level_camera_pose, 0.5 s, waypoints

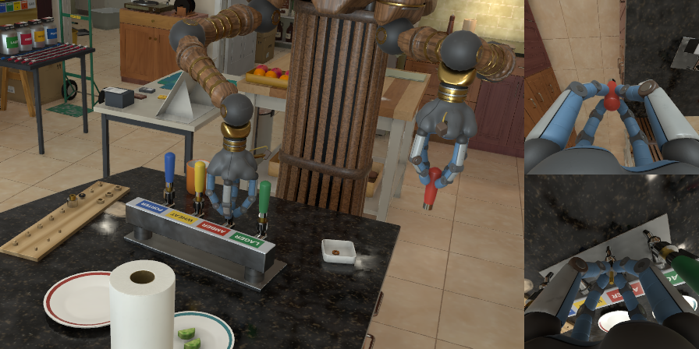R -29 728 1422, 0 100 0, -15 0 -99, 14, tips 0 -17 178, 17 -1 178, 0 17 178, -17 -1 178. L 425 500 1213, 0 100 0, -92 0 -38, 23, tips 0 22 178, 21 1 179, 0 -21 178, -21 0 179. Base. Camera 860, 3 40 92, 100 -8 0
R493682605500600500485500401014t500500500i500500500m500500500r500500500 L606625553500600500408500462023t500500500i500500500m500500500r500500500 B500500500

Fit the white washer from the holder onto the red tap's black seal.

R493682606500600501485500401022t500495500i505500500m500505500r497500500 L606625553499600500408499462008t499491496i490500495m500514492r509500496
